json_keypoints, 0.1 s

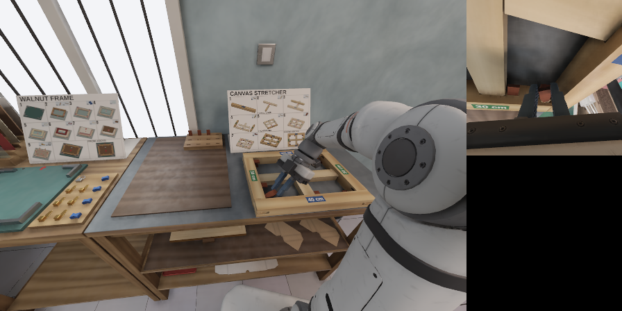R 398 79 38, -35 45 -82, -79 -61 0, 19. Base. Camera 9 166 461, 79 15 -60, 18 -98 0
{"arm": {"points": [439.3, 24.3, 136.8, 413.2, 90.4, 38.2, 382.1, 66.7, 38.2]}, "base": [0.0, 0.0, 0.000]}

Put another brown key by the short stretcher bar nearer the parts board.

{"arm": {"points": [436.7, 28.4, 137.2, 410.2, 94.3, 38.6, 380.0, 71.2, 38.6]}}
